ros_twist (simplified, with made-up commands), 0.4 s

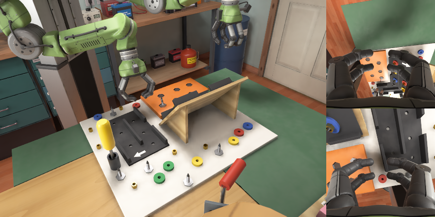R 308 -176 81, 20 -24 -95, -78 -63 0, 26, tips 18 -21 131, 18 20 130, -18 21 131, -18 -21 131. L 584 70 204, 1 0 -100, 65 -76 0, 30, tips 18 23 131, 18 -23 131, -18 -23 131, -18 23 131. Base. Camera 636 -791 529, -29 76 -59, 95 31 -7

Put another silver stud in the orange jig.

right_twist: {linear: {x: -0.186, y: -0.082, z: -0.019}, angular: {x: -0.01, y: 0.01, z: -0.33}}
right_gripper: {position: 0.026}
right_thumb: {thumb_x: 0.000, thumb_y: 0.000, thumb_z: 0.000}
right_index: {index_x: 0.000, index_y: 0.000, index_z: 0.000}
right_middle: {middle_x: 0.000, middle_y: 0.000, middle_z: 0.000}
right_ring: {ring_x: 0.000, ring_y: 0.000, ring_z: 0.000}
left_twist: {linear: {x: 0.000, y: 0.000, z: 0.000}, angular: {x: 0.00, y: 0.00, z: 0.00}}
left_gripper: {position: 0.030}
left_thumb: {thumb_x: 0.000, thumb_y: 0.000, thumb_z: 0.000}
left_index: {index_x: 0.000, index_y: 0.000, index_z: 0.000}
left_middle: {middle_x: 0.000, middle_y: 0.000, middle_z: 0.000}
left_ring: {ring_x: 0.000, ring_y: 0.000, ring_z: 0.000}
cmd_vel: {linear: {x: 0.000, y: 0.000}, angular: {z: 0.000}}
